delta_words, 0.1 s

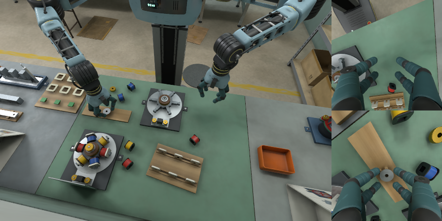R -265 611 386, 0 100 1, 65 0 76, 27, tips 18 -22 131, 19 22 131, -19 21 131, -19 -22 131. L 186 532 409, 0 100 1, 86 0 -52, 38, tips 19 27 131, 19 -27 131, -19 -27 131, -19 27 131. Base. Camera 647, 0 85 53, 100 0 0

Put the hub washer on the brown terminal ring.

R down 12 tipnear 1 close 1t500501500i500500500m500500500r500500500 L open 1t500500500i500500500m500500500r500500500 B500500500
